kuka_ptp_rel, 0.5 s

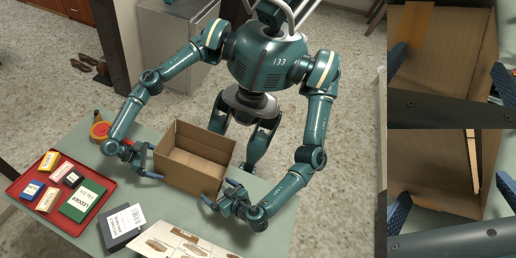R joints 71 30 -86 34 137 -100 62, 518 -211 77, -39 74 -54, 88 47 1, 110. L joints 58 14 -54 47 -73 92 86, 511 30 75, -40 -73 -55, 88 -47 -2, 110. Torso joints 476. Base. Camera 890 70 893, -57 -24 -79, -44 89 6

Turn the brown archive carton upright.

R: PTP_REL {A1 0.80, A2 -2.76, A3 0.54, A4 -11.59, A5 -1.40, A6 -7.10, A7 -5.33}
L: PTP_REL {A1 0.54, A2 2.94, A3 0.67, A4 -0.62, A5 1.13, A6 2.73, A7 -1.95}
